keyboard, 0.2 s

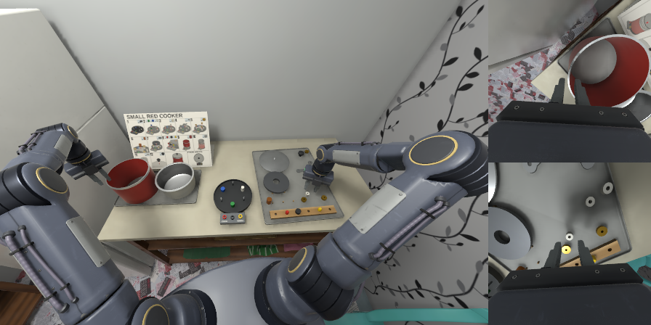R 309 635 423, 0 100 0, 94 0 -35, 32. L -574 539 398, 0 100 -1, 67 0 74, 18. Base. Head -14 47. Camera 1505, 0 74 68, 100 0 0

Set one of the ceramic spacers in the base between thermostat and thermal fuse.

R> d2 f5
